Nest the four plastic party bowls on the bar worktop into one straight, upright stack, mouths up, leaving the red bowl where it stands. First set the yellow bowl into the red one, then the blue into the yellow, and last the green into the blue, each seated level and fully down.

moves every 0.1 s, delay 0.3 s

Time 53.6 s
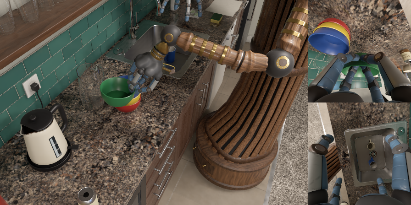C543 R538680616486597480481517597195t500390679i609500679m500609679r391500679e564607733 L480702485447584488573538443007t500517678i515502678m500489679r490500679e617657467

L507505533500504500500
L505508520
L503508509501501501500
L502505502
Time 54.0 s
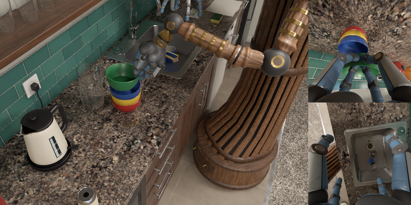C543 R538680616486597480481517597195t500390679i609500679m500609679r391500679e564607733 L483701506447585494567537436007t500517678i515502678m500490679r490500679e616659471

Li485496492m499520487r519499488
hold
hold
hold
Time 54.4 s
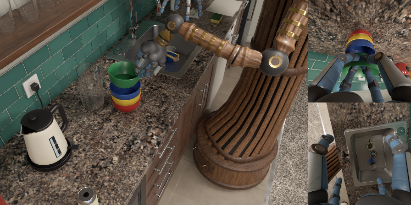C543 R538680616486597480481517597195t500390679i609500679m500609679r391500679e564607732 L484704512447585495566538435007t500517678i515502678m500489679r490500679e616661474

hold
L502499499
L502500498
hold
hold
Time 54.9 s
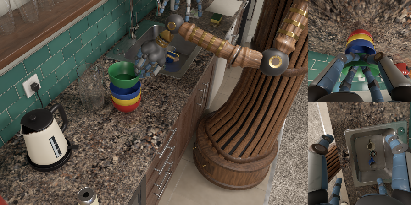C543 R538680616486597480481517597195t500390679i609500679m500609679r391500679e564607733 L484704512447585495566538435007t500517678i515502678m500489679r490500679e616661474

hold
L503503500500500499500
L504508501501500497500t500491496m499521486
L503513500502500495500
L501515499503500495500
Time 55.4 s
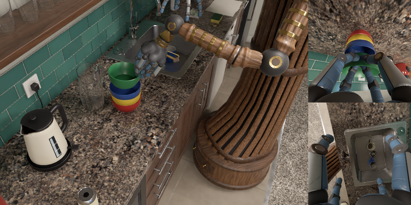C543 R538680616486597480481517597195t500390679i609500679m500609679r391500679e564607733 L484705512447585495566538435007t500517678i515502678m500489679r490500679e616661474

L501515499502500497500
L502513499
L503508500
L502504500m500518488r520499487
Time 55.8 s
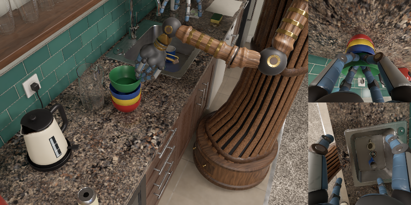C543 R538680616486597480481517597195t500390679i609500679m500609679r391500679e564607733 L485711512453588498569535436007t500517678i515501678m500490679r490500679e614660474

hold
hold
L502499499
hold
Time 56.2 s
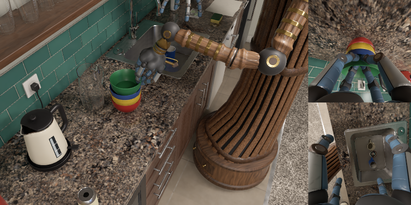C543 R538680616486597480481517597195t500390679i609500679m500609679r391500679e564607733 L485715512454589498569534436007t500516678i515501678m500490679r490500679e615661475

L501499499500500500500t500494497i489497494m500515492r515500491
Lt500498499i496499498m500505497r505500497
L502499500t500501500i501500500m500499500r499500500
Lt500501500r499500500
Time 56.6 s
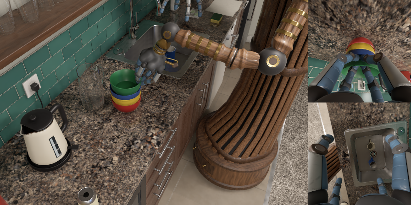C543 R538680616486597480481517597195t500390679i609500679m500609679r391500679e564607733 L485715512454589498569534436007t500516678i515501678m500489679r490500679e615661475

Lt500502500i502500500m501499499r499501499
Lt500503500i503500500m501499499r499501499
Lt500507500i507500500m501494499r494501499
Lt500509500i508499500m501487499r486501499
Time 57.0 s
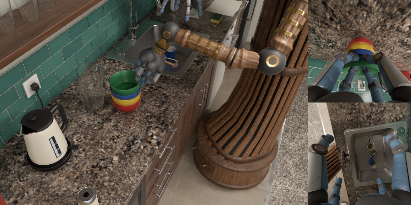C543 R538680616486597480481517597195t500390679i609500679m500609679r391500679e564607733 L485715512454589498569534436011t500518678i517501679m499486680r487499680e615661475

Lt500506500i506499500m501486499r485501499
Lt500501501m502487500r489501500
Lm501496501r497500501
L501499499m500502501r501500501
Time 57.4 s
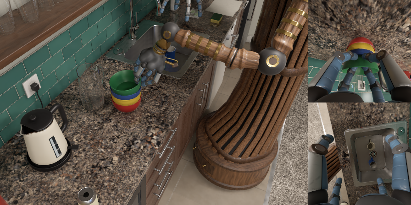C543 R538680616486597480481517597195t500390679i609500679m500609679r391500679e564607733 L485715512454589498569534436026t500525678i523501678m499479678r480500678e615661475

Lr503500501
Lr502500500
hold
Lt500496500i498500501m500503500r503500500
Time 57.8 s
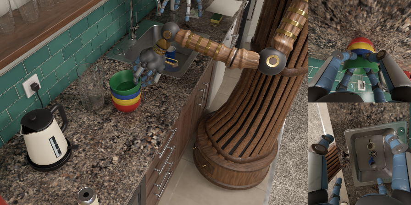C543 R538680616486597480481517597195t500390679i609500679m500609679r391500679e564607733 L485715512454589498569534436032t500525679i525500678m500473679r474500679e615661475

L502497498t500494500i496500501m500505500r505500500
L503495497i495500500m500505500r505500500
Lt500494500i494500500m500505500r506500500
Lt500494500i494500500m500506500r506500500
Lt500494500i494500500m500506500r506500500
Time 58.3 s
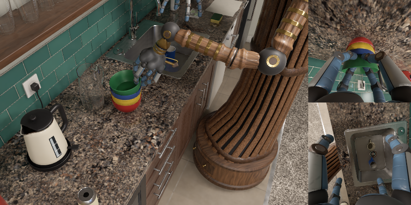C543 R538680616486597480481517597195t500390679i609500679m500609679r391500679e564607733 L485715512454589498569534436023t500521679i523500680m500477679r478500679e615661475

Li494500499m500506499r507500499
L502499499t500499499i493500499m500507499r501500499
Li499500499m500508499
hold
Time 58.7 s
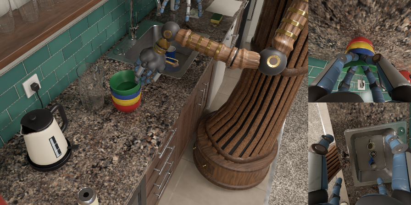C543 R538680616486597480481517597195t500390679i609500679m500609679r391500679e564607733 L486714512454589498569534436014t500515680i517500680m500482680r482500680e615661475

Lm501509498
Lt500498499i496499499m502505498r503501499
Lt500493496i489499495m502510494r509501495
Lt500488494i483499491m502516490r516501492
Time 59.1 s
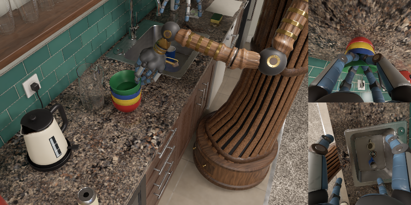C543 R538680616486597480481517597195t500390679i609500679m500609679r391500679e564607733 L486714512454589498569534436010t500516680i516501680m498486681r482499680e615661475

L501501499500500498500t500488493i482499489m502517489r516501491
L500503499499500496500t500492496i485499492m502513492r512501494
L500504500499500495500i486499492r511502494e484490497
L501504499499500495500
